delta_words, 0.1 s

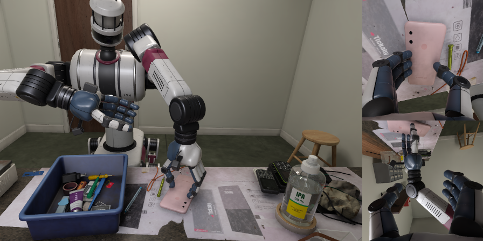R -129 217 568, 94 34 9, -10 0 99, 89, tips 0 -54 145, 23 52 147, 0 53 146, -23 52 147. L 29 404 544, 1 100 -1, -94 1 34, 45, tips 0 32 145, 23 -30 147, 0 -30 147, -23 -30 147. Camera 431, 2 35 94, 100 -6 0

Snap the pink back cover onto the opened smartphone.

R right 1 near 1 open 1t500500500i500500500m500500500r500500500 L down 11 tipaway 0 close 1t500499500i500500500m500500500r500500500
